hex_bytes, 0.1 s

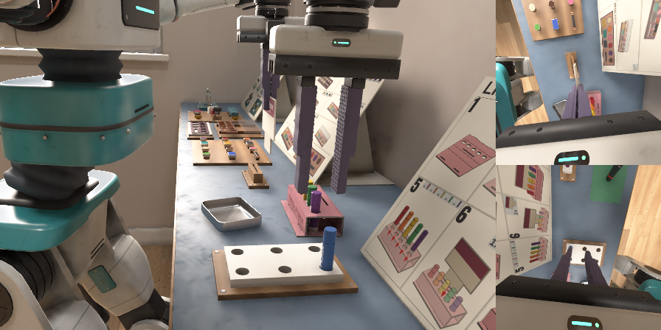R 89 146 437, 0 100 0, -100 0 -9, 32. L 48 113 819, 2 100 0, 99 -2 15, 2. Base. Camera 293, 1 29 96, 100 -4 0

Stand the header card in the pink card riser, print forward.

800800800800800800C0971984D80A7AD80A819FFF800800800
